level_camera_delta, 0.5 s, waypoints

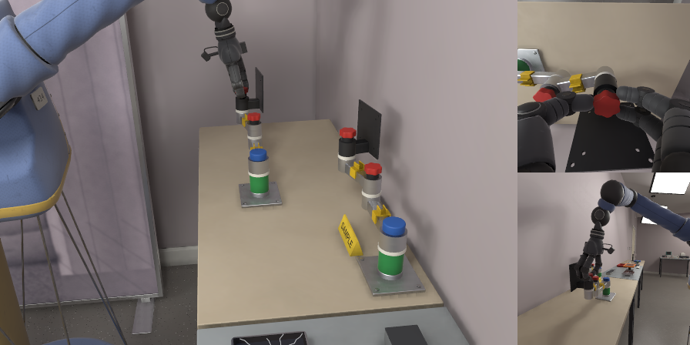R -68 505 1585, 21 98 1, -5 0 100, 29, tips 0 -24 156, 15 26 160, -15 29 160. Base. Camera 712, -1 44 90, 100 3 0

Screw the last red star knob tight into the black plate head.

R500499500495477500507t500496501i500502500m500502499 B500500500
